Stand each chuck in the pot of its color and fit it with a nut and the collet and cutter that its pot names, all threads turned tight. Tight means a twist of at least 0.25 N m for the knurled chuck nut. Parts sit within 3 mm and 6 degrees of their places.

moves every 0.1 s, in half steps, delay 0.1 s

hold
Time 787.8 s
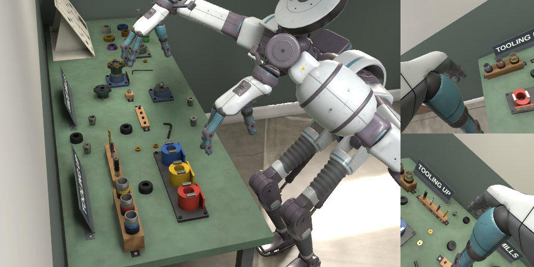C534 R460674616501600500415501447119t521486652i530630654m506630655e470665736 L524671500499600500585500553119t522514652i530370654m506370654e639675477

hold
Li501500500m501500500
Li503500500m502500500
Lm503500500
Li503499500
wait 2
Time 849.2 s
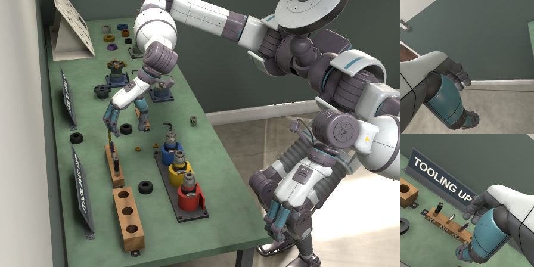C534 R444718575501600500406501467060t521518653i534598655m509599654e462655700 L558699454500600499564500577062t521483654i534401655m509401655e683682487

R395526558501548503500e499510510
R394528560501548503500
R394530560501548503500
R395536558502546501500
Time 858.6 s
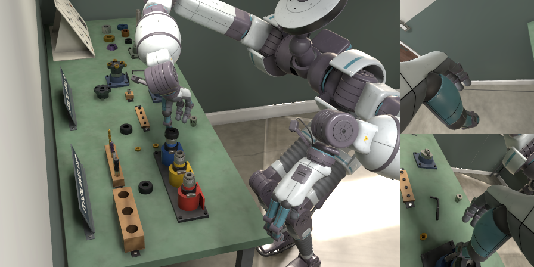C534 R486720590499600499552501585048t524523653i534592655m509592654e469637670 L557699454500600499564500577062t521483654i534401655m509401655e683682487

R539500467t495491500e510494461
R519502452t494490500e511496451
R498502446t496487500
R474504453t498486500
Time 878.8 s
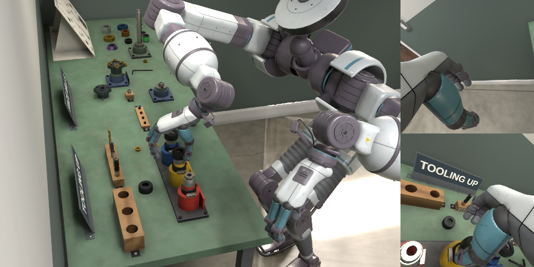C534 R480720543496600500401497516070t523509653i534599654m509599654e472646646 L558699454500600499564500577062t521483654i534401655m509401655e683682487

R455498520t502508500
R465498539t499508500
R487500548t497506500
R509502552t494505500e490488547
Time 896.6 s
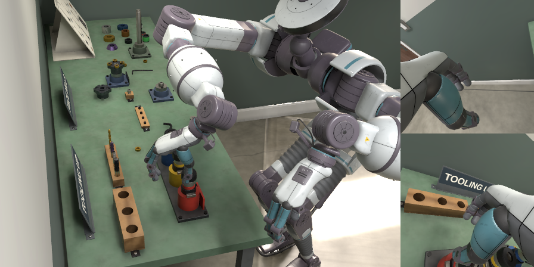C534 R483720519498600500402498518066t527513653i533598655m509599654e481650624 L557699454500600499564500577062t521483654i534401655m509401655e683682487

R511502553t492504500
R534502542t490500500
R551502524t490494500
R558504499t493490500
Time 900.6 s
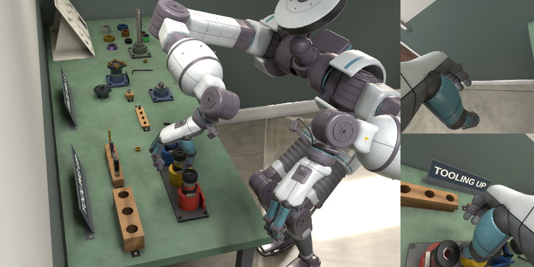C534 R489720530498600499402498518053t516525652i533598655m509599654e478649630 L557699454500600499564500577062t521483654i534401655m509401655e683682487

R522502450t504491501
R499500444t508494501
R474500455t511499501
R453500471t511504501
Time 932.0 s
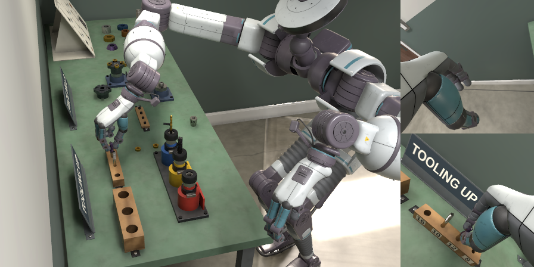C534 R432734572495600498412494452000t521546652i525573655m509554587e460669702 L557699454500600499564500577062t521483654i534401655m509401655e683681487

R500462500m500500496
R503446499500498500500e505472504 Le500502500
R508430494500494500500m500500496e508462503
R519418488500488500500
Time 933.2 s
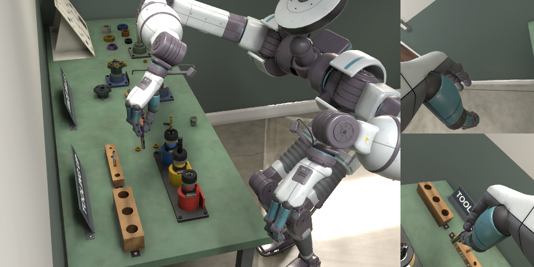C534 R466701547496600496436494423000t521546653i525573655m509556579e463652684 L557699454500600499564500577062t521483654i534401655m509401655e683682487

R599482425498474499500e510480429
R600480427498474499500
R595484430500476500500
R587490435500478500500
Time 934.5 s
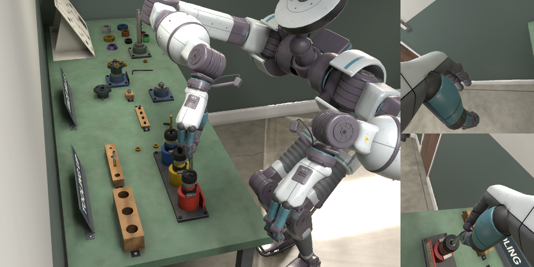C534 R498700523498600495457494410000t521546653i525573655m509556579e467648657 L557699454500600499564500577062t521483654i534401655m509401655e683682487

R499502497
R497506497
R497508497
R497508497
R499506497t503510497
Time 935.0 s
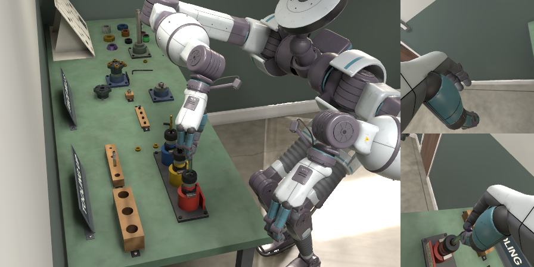C534 R497701522498600495457494410000t521546653i525573655m509556579e467649657 L557699454500600499564500577062t521483654i534401655m509401655e683682487

R500508500
R500508500
R500508500
R498506499
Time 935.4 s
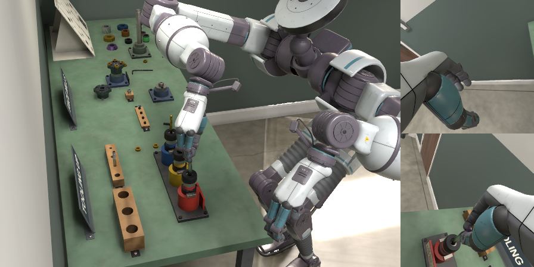C534 R497703522498600495457494410000t522546653i525573655m509556579e467650657 L557699454500600499564500577062t521483654i534401655m509401655e683682487

R498504499
R498504499
R498504499
R498504499
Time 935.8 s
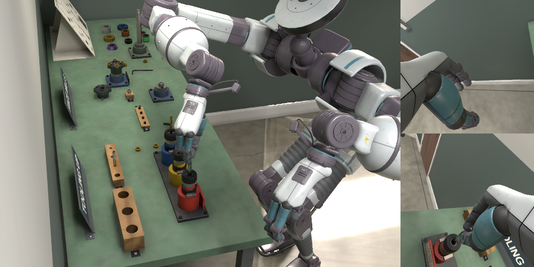C534 R497704522498600495457494410000t522546653i525573655m509556579e467650657 L557699454500600499564500577062t521483654i534401655m509401655e683682487

R498504499
R500508500
R500510500
R502510501
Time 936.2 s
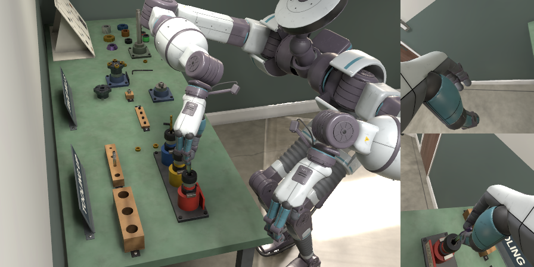C534 R497705522498600495457494410000t522546653i525573655m509556579e467651657 L557699454500600499564500577062t521483654i534401655m509401655e683682487

R502510501
R500510500
R499512502
R500500500
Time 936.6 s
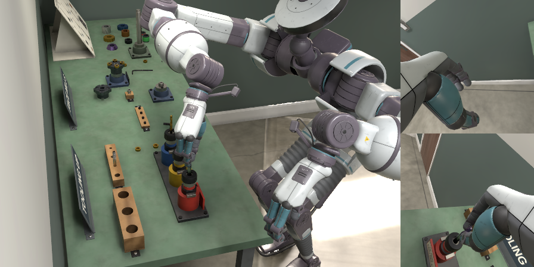C534 R497707522498600495457494410000t522546653i525573655m509556579e466652657 L557699454500600499564500577062t521483654i534401655m509401655e683681487

hold
hold
hold
hold
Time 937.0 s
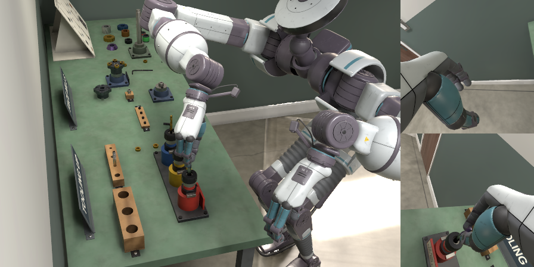C534 R497707522498600495457494410000t522545653i525573655m509556579e466652656 L557699454500600499564500577062t521483654i534401655m509401655e683682487

hold
hold
R498500499
R498504499t501510497i501490496
R500508500
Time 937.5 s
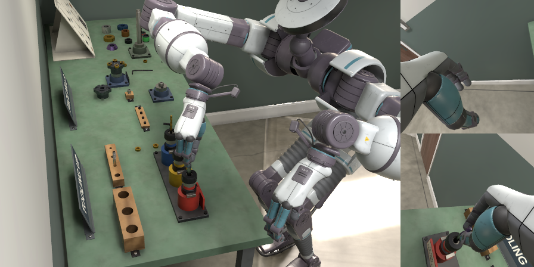C534 R497707522498600495457494410000t522545653i525573655m509556579e466652656 L557699454500600499564500577062t521483654i534401655m509401655e683682487

R500512500
R500514500
R498514499
R498516499
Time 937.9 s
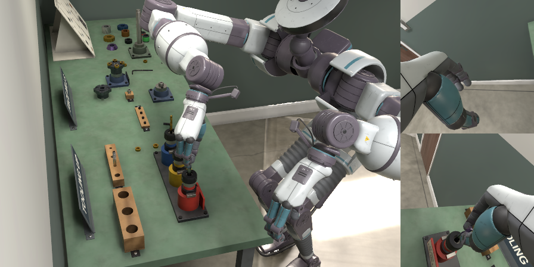C534 R497709522498600495457494410000t522545653i524572654m509556579e466653656 L557699454500600499564500577062t521483654i534401655m509401655e683682487

R499516497
R499514497
R499512497
R500510500
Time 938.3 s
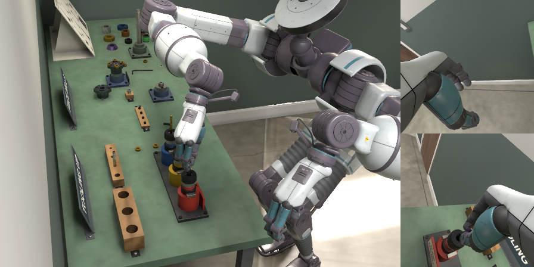C534 R497711522498600495457494410000t522545653i524572654m509556579e466655656 L557699454500600499564500577062t521483654i534401655m509401655e683682487

hold
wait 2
Rt501506498i501495498
R499500497t500501500i500499500
R501498498t500499500i500501500
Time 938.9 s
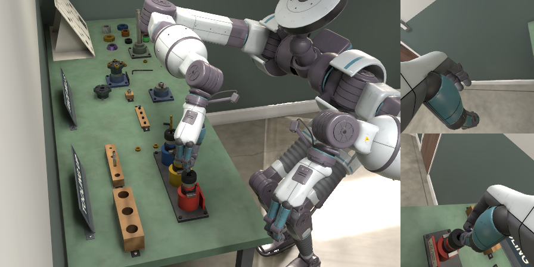C534 R497712522498600495457494410000t522544653i524572654m509556579e466655656 L557699454500600499564500577062t521483654i534401655m509401655e683682487

R501494498
R500476500i500501500
R500456500t501500500i500502500
R506448500505500498500t500497499i499504500
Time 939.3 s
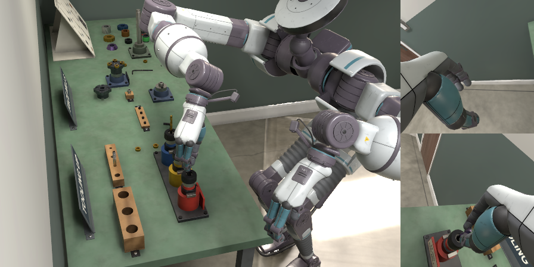C534 R497708522498600495457494410002t521542653i524573654m509556579e466653656 L557699454500600499564500577062t521483654i534401655m509401655e683682487

R511454500510500497500t500490499i498509500m500501504
R510472497508500496500t500490500i499509501m500498508
R503490497504500499500m500496508
R500500500m500498508
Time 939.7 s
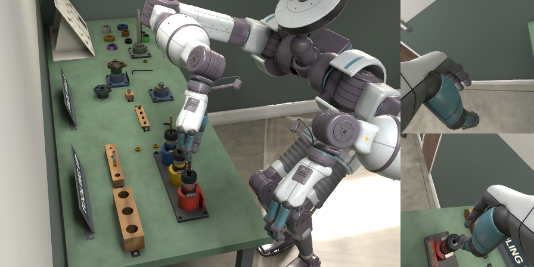C534 R499700522500600499457499410015t521534653i523582654m509555584e468649654 L558699454500600499564500577062t521483654i534401655m509401655e683682487

Rm499502505
Rm499502505
Rm500500503
Rt500499501i499503501
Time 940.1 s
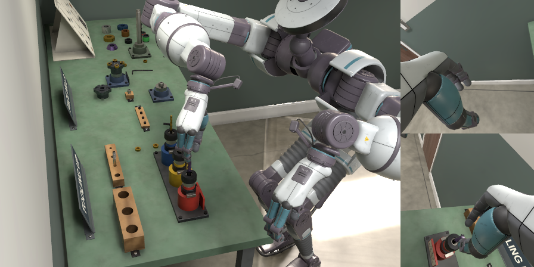C534 R499700522499600500457500410017t521532653i523584655m508555591e468649654 L557699454500600499564500577062t521483654i534401655m509401655e683682487

Rt500489502i500514502m500501514
Rt500473502i503528502m498511538
Rt500465500i507534500m496551558
Rt500466497i510531497m500566548
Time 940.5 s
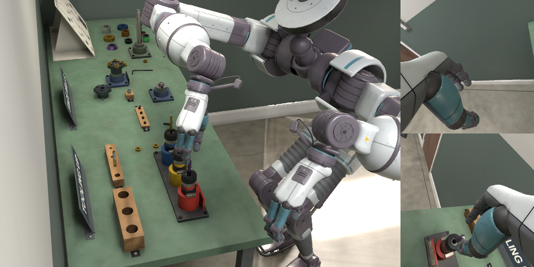C534 R499700522499600500457500410045t521515656i524604657m507558618e468649654 L557699454500600499564500577062t521483654i534401655m509401655e683682487

Rt500478496i508519496m502556523
Rt500488497m504530503
Rm502516500
Rm501510500
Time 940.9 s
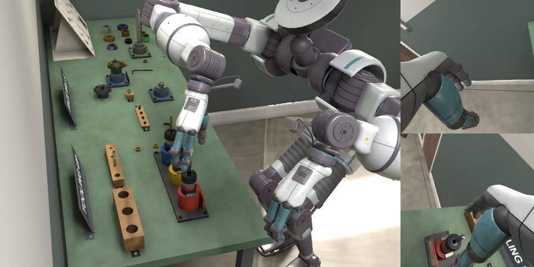C534 R499700522499600500457500410114t521488652i533625655m508620655e468649654 L557699454500600499564500577062t521483654i534401655m509401655e683682487

hold
R498504499500496500500t500509501i501501499m500494499
R494510500500488500500t500512502i501497499m500489500
R492524499500478500500t500514501i500495499m500488500e489522513
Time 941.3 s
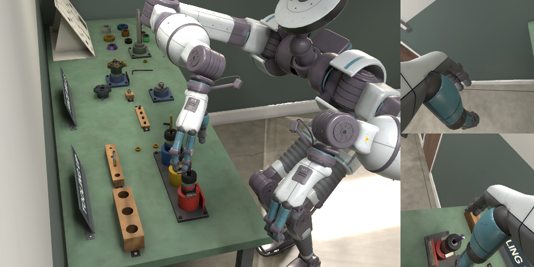C534 R498701522499600500459500409114t521490652i533622656m509626654e467650655 L558699454500600499564500577062t521483654i534401655m509401655e683682487

R494544500500466500500t500512500i500494498m500490500
R498556499501460498500t500512500i500493499m500490500
R498552499499464497500t500511500i500492500m500489500
R500538500498474499500t500511500i500490500m500489500
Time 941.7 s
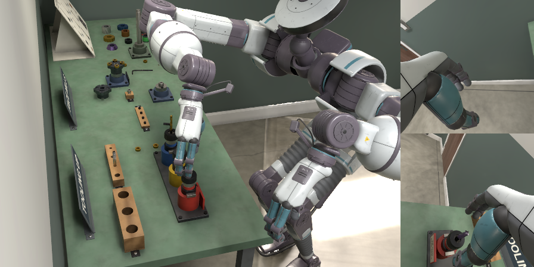C534 R497710522499600500483500402087t521506653i534615654m509613654e464660657 L557699454500600499564500577062t521483654i534401655m509401655e683682487

R502524501500486500500t500511500i500489500m500489500
R502512501500494500500t500503500i500489500m500495500
Rt500502500i500495500m500495500
Rt500502500i500495500m500496500
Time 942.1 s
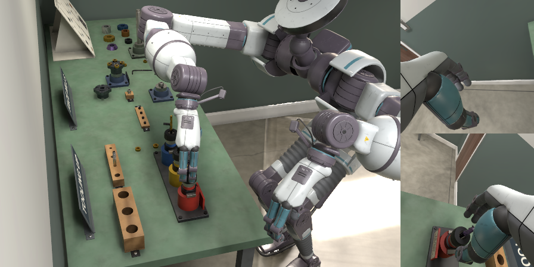C534 R497715522499600499492499400065t521516653i533602655m509602654e463663657 L557699454500600499564500577062t521483654i534401655m509401655e683682487

Ri500496500
Rt500501500i500498500m500499500
Rt500505500i500497500m500497500
R500502500t500502500m500497500
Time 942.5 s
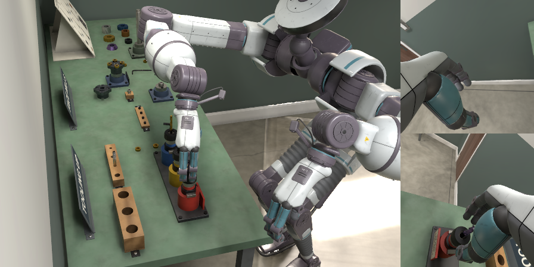C534 R497715522499600499492499400060t521518653i533598655m509598654e463663657 L557699454500600499564500577062t521483654i534401655m509401655e683682487

R499510502t500504500i500495500m500495500
R501518503t500504500i500495500m500495500
R499524502i500495500m500495500
R500522500t500504500i500495500m500495500
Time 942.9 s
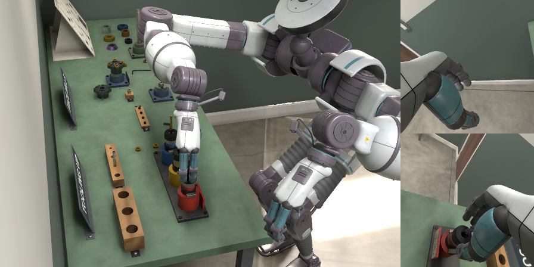C534 R497717522499600499492499400052t522521653i533594655m509593654e463664658 L557699454500600499564500577062t521483654i534401655m509401655e683682487

R500518500t500504500i500495500m500495500
R500512500t500504500i500495500m500495500
R500506500500502500500t500504500i500495500m500495500
R500502500500506500500t500504500i500495500m501500500
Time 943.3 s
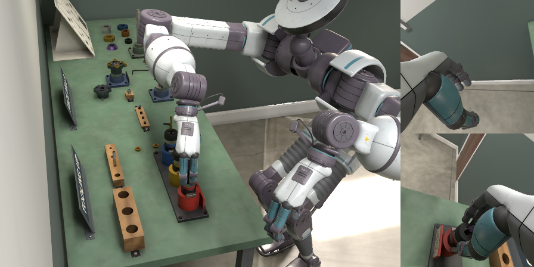C534 R497721522499600499492499400041t522526653i533587655m509587655e463666657 L557699454500600499564500577062t521483654i534401655m509401655e683682487

R500500500500508500500t500507499i500497499m500497499e502488501
R500500500500516500500t501517496i499493498m500492497e503482497
R500500500500530500500t502522494i499490497m499489496
R500500500500542500500t503518496i499492498m499491497
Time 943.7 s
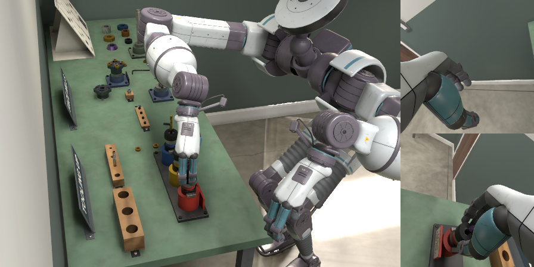C534 R497721522499600499485499401038t521528653i534586654m509586654e463664657 L557699454500600499564500577062t521483654i534401655m509401655e683682487

R498500499500552500500t505519496i498490498m499490497
R498500499500558500500t507522495i498490498m499488496
R497500501500560500500t509523495i497489498
R500500500500554500500t510524494
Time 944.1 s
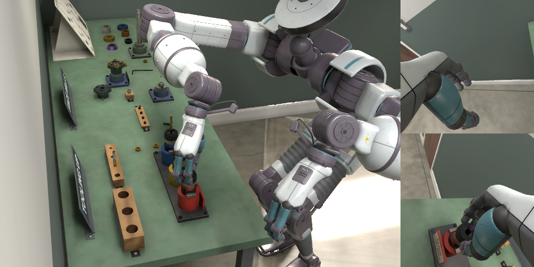C534 R497721522500600499452499412036t516529652i535585654m509586654e465660653 L558699454500600499564500577062t521483654i534401655m509401655e683682487

R503500499502538501500t512523494i497488497
R503500497501526503500m500492497
R503500499501522503500e512484479
R500500500501494498500t516523494
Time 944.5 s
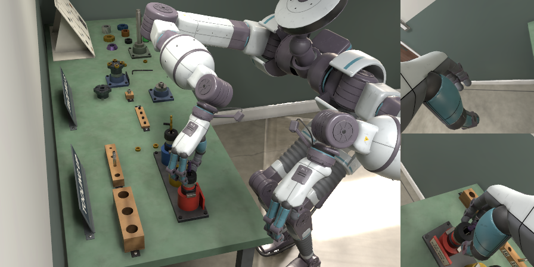C534 R497721522500600499429499429034t514530652i534586655m508583653e468656647 L557699454500600499564500577062t521483654i534401655m509401655e683682487

hold
Rt517523494i497487496
hold
hold
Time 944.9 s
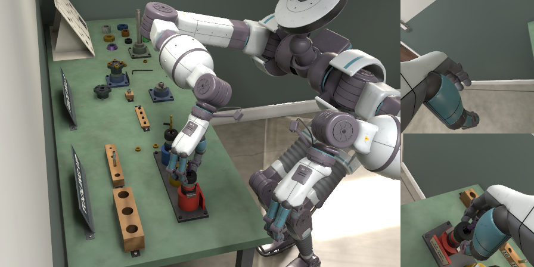C534 R497721523500600499432500427034t517530652i534586655m508583653e467657649 L557699454500600499564500577062t521483654i534401655m509401655e683681487

R503498497500502500500t508513498i498492498m500496499
Rt501501500i500499500m500499500
R503496497t500499500i500501500m500501500
R503492497
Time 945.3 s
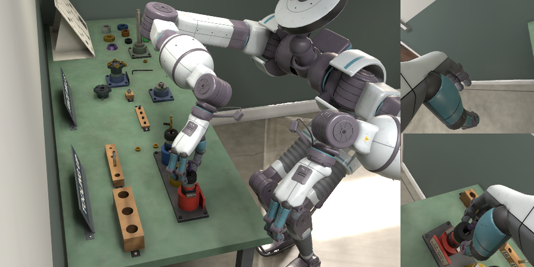C534 R497721523500600499432500427037t515528652i535587655m508584653e468656648 L557699454500600499564500577062t521483654i534401655m509401655e683681487

R503478499t502500500i500501500m500501500
R503458499500502500500t502500500i500501500m500501500
R500426500500514500500t501497500i500505500m500504500
R500408506502530501500t502493500i500508500m500509500
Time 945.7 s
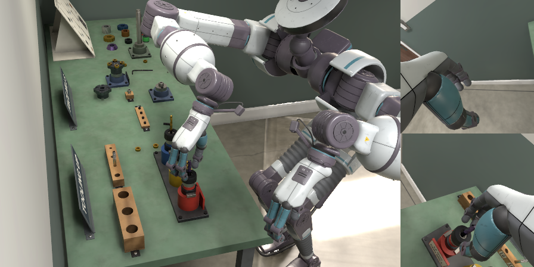C534 R497715522500600499430500428039t517528652i534588655m508585653e468654648 L557699454500600499564500577062t521483654i534401655m509401655e683681487

R491422537502540501500t503492501i499508500m500511501
R482456574502544501500t504494501
R470482602500546500500
R469496606502546501500
